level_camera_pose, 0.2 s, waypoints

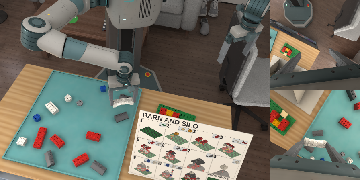R 0 965 685, -1 100 0, -98 -1 -21, 95. L 484 776 817, 0 100 0, 92 0 40, 128. Base. Camera 1064, 5 79 61, 100 -6 0
R500741421499600500402499479095 L621694454500600500592500540128 B500500500

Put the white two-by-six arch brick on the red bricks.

R517741420500600500400500500085
